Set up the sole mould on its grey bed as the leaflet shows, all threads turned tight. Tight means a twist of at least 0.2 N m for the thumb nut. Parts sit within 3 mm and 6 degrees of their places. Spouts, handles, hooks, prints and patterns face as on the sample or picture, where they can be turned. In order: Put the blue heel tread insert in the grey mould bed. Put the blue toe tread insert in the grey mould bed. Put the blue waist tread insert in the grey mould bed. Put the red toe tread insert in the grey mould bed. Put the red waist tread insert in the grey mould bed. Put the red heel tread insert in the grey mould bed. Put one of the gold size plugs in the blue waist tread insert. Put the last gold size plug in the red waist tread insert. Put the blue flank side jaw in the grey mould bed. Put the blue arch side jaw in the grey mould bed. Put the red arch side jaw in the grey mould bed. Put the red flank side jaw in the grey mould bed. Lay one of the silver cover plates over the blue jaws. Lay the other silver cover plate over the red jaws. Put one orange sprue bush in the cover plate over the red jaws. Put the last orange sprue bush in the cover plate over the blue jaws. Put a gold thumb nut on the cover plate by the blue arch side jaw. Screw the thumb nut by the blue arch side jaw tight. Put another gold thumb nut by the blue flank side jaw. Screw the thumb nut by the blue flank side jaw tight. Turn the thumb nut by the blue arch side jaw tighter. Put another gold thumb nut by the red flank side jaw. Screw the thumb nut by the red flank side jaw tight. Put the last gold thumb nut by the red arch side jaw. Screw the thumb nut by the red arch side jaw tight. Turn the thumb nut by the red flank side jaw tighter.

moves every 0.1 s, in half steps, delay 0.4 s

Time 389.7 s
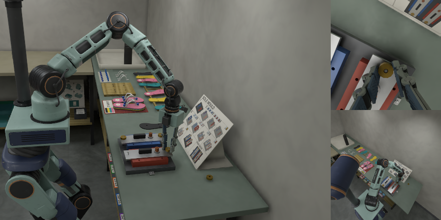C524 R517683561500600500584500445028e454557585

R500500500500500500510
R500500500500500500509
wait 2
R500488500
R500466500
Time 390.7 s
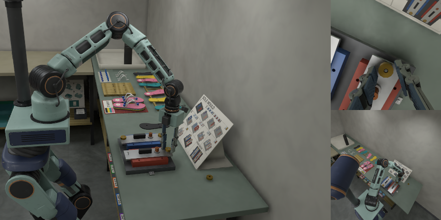C524 R517682561500600500583500444037e453556585

R547494471501440502500e534512469
R558496465499428503500
R565496460498418501500
R568494457500412500500
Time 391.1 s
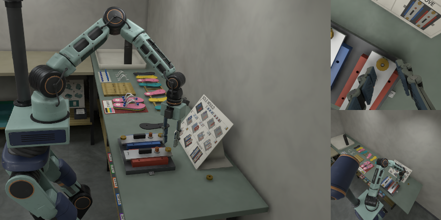C524 R519673559500600500589500454042e452552583

R569492456502410499500
R570494458500412500500
R570494458500412500500
R569494461500412500500
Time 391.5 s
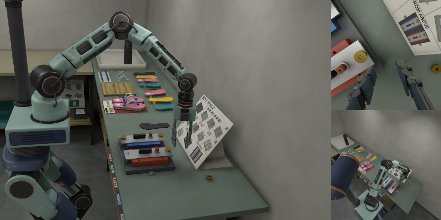C524 R531672552499600499600501505042e460556574

R566494460500416500500
R560496464500424500500
R549500470500436500500
R541504477500448500500
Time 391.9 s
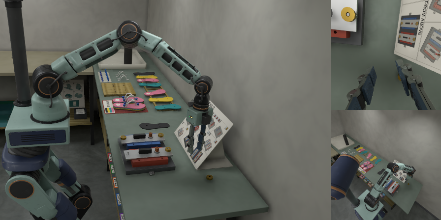C524 R546670543499600500575501567042e470561561

R527520486502466499500
R513544493501484497500
R503558497499496498500
R502562499
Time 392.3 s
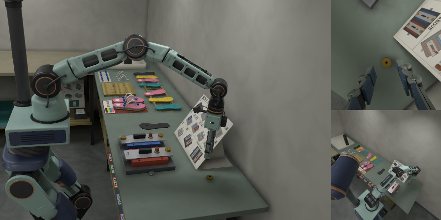C524 R559669535499600500526501596042e478571549

R503554501
R501542502e505524507
R498524501e503514509
R498512501
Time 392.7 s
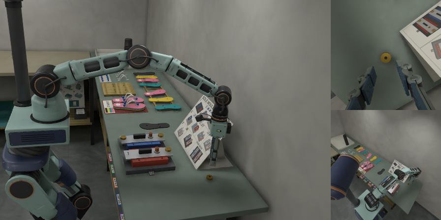C524 R563677533500600500510500599042e481579545

hold
hold
hold
R500504500500494500500
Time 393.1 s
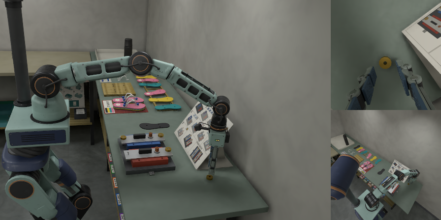C524 R563687533500600500511500599042e483585546

R499510498500486500500
R499514498500484500500
R499518498500484500500
R499526498500488500500
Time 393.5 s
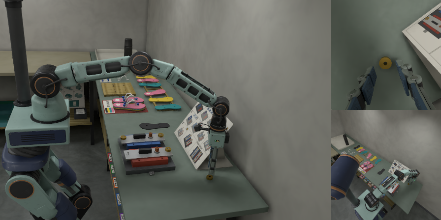C524 R563687533500600500510500599042e483585546

R500536500
R500534500
R500524500
R500510500
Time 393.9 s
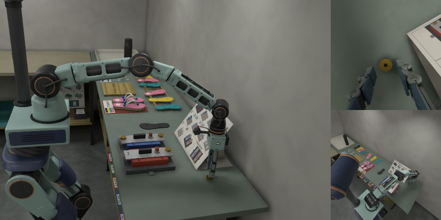C524 R563691532500600500498500600042e483586545

hold
R500500500500500500474
hold
hold
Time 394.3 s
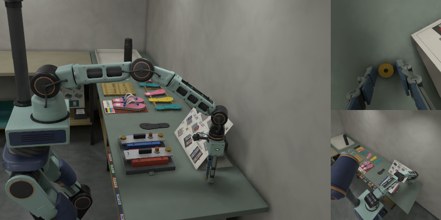C524 R563697532500600500497500600042e484590545

hold
hold
hold
hold
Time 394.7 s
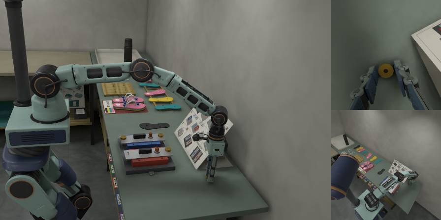C524 R563697532500600500497500600028e484591545

hold
R500478500
R500454500
R501432502
R500422500
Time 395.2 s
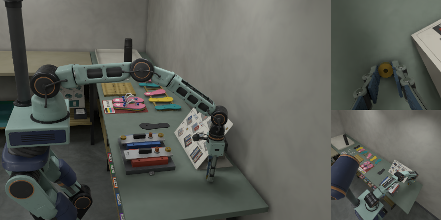C524 R563697532500600500498500600026e484591545

R500418500
R498422501
R492436503500494500500
R484456502500486500500
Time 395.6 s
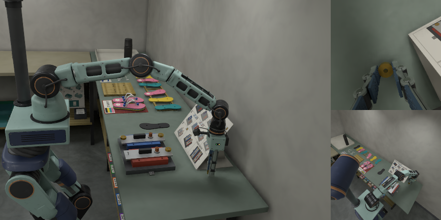C524 R563688532500600500497500600026e483585545

R470476504501476502500
R456492507499464503500
R442502510499450503500
R433502513501442502500
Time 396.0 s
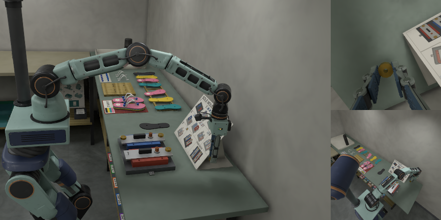C524 R562672533500600500496500600026e480575546

R422502513501434502500
R418502514501430502500
R416504515501430502500e457442498
R416504515499430503500e458448496
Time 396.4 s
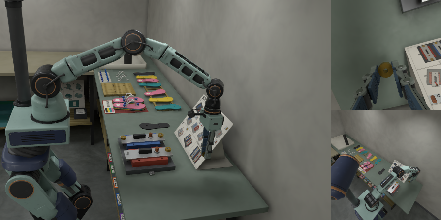C524 R553669534500600500469500595026e474563547

R418504514499430503500e459452487
R417504512501430502500e460456482
R418504514501430502500
R418502514499430503500
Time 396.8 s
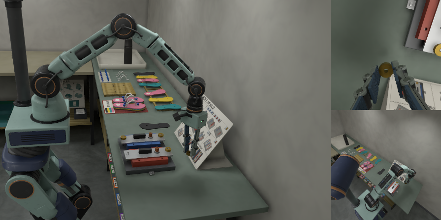C524 R536670537501600500426500568026e465549547

R417502517499428503500
R418502514501430502500
R416504515501430502500
R416504515501430502500
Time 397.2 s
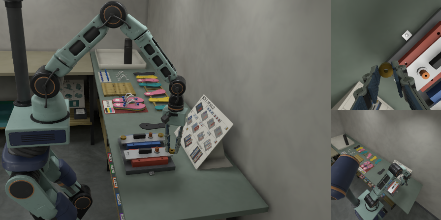C524 R518671540501600500402501521026e456539543

R419504516501430502500
R418504514501430502500
R426504513499438503500
R433506513499442503500
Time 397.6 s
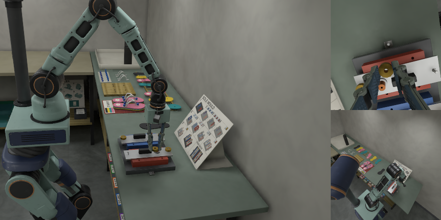C524 R499672544501600500406501467026e447531540

R446512510501454502500
R458518506503466501500
R476522504501480502500
R489522504500490500500
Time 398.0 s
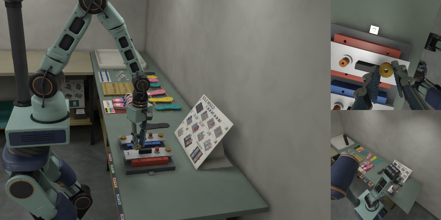C524 R482673547501600500434500425026e439526537

R496514501
hold
hold
hold
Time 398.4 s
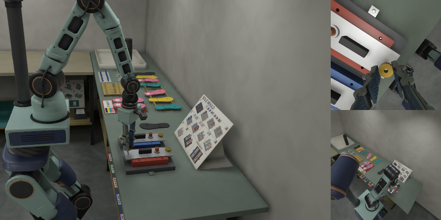C524 R472676548500600500457500410026e439526537

hold
R502502499
R501504497
R501506497
R500500500
hold
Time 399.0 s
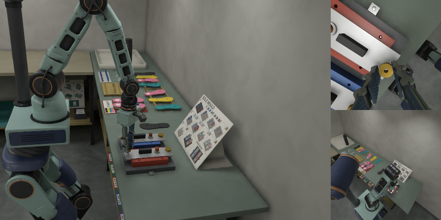C524 R472678548500600500458500409026e440527537

hold
hold
hold
hold
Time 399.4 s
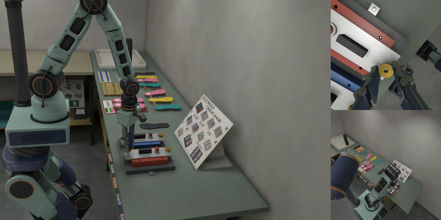C524 R472678548500600500458501409026e441527537

R502502499
R502504499
R500504500
hold
R498504501
R497504499
R499504496
R501504496501500502500
R501504497
R502504499
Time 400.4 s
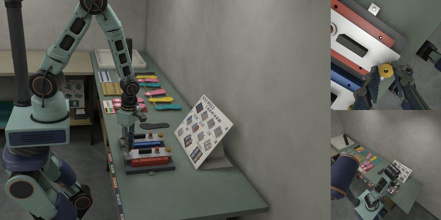C524 R472678548501600500458500409026e441527537

R501502504
hold
hold
R498500501
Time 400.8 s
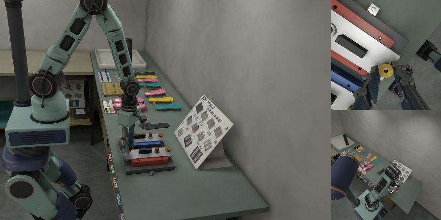C524 R472679548500600501458501409026e441528536

hold
hold
hold
R498502501
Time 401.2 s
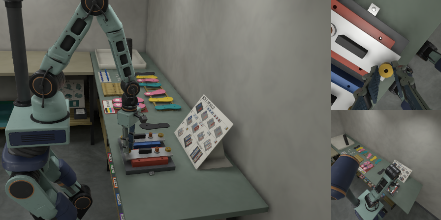C524 R472679548500600500458500409026e441528537

R498504501
R498508501
R498510501
R498510501
R498510501
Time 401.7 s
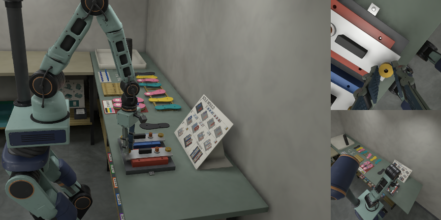C524 R472679548500600500458500409026e441528537

R498500501
hold
hold
hold
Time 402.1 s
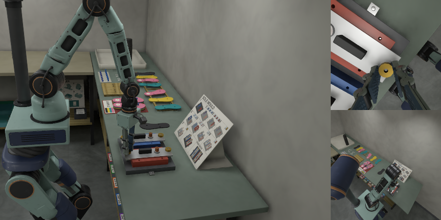C524 R472680548500600500458500409026e443529537

hold
hold
R498500501500544500507
R498500501500588500500
R498500501501604502500
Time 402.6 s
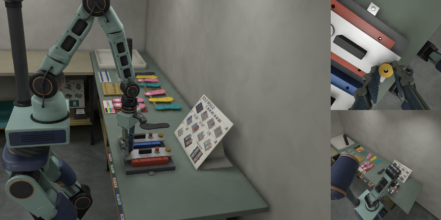C524 R472680548500600500458500409026e443529537

R498500501501606502500
R498500501500610500500
R500500500500608500500
R500500500500606500500
